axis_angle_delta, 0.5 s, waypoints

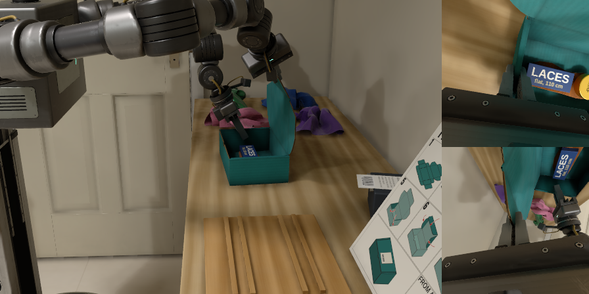R 662 -17 270, 33 66 -67, -87 -6 -49, 2. L 593 156 59, 47 3 -88, 8 -100 1, 9. Base. Camera 483 -1281 538, 3 94 -34, 100 -3 -1

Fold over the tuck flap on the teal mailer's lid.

right position: -1.4 -0.1 -1.4; rotation: 0.09 -1.00 0.02 22.8; gripper: 0.4
left position: 0.0 0.0 0.0; rotation: 0.17 0.65 -0.74 0.1; gripper: 0.0
base: 0.0 0.0 0.0
